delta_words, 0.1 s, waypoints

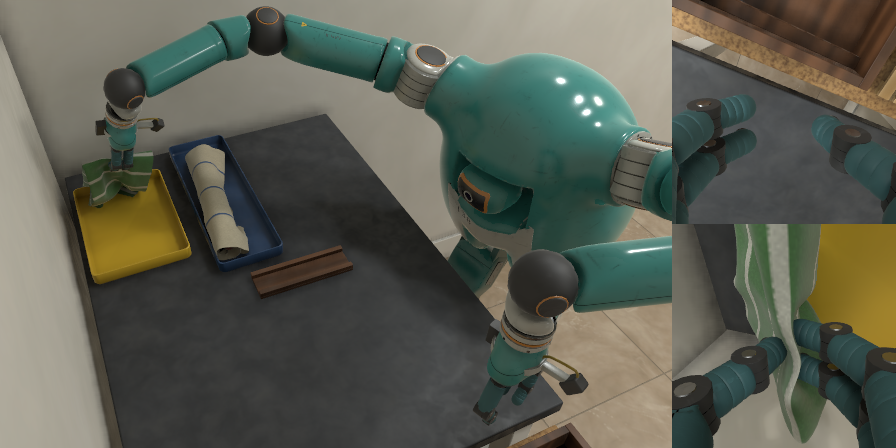R -461 776 1056, -35 88 31, 34 43 -84, 0, tips 0 -7 147, 12 11 147, -12 10 147. L 220 726 445, -1 100 0, -71 -1 -71, 32, tips 0 25 146, 12 -24 146, -12 -24 147. Base. Camera 932, 0 67 74, 100 0 0

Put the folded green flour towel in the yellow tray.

R right 20 down 44 near 43 tipnear 1 tipright 1 close 1t500511495i500490497m500492497 L right 0 tipaway 0 open 1t500500500i500500500m500500500 B500499501
